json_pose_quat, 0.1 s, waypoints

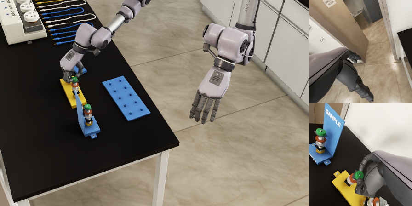R 410 -361 128, -2 2 -100, 97 -25 -2, 10, tips 14 28 108, 22 62 109, 5 45 63, -12 42 56, -28 40 51. L 494 296 420, 0 0 -100, -100 0 0, 96, tips 15 12 123, 26 -105 124, 5 -106 125, -16 -106 122, -40 -102 103. Base. Camera 1338 602 1285, -62 -36 -70, -55 84 5
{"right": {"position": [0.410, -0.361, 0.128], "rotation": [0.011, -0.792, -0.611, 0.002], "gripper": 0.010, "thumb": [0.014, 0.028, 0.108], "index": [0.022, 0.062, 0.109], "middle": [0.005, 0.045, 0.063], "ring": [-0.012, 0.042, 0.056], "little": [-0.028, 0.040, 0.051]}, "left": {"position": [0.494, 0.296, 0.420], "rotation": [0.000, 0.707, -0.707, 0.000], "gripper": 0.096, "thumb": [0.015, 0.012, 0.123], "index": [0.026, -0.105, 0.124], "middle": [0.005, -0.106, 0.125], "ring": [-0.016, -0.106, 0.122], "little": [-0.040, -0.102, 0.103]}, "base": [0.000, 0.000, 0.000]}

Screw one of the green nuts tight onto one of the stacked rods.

{"right": {"position": [0.410, -0.361, 0.127], "rotation": [0.003, -0.913, -0.407, 0.005], "gripper": 0.000, "thumb": [0.016, 0.034, 0.106], "index": [0.021, 0.056, 0.107], "ring": [-0.011, 0.042, 0.057], "little": [-0.027, 0.040, 0.051]}, "left": {"position": [0.494, 0.296, 0.419]}}
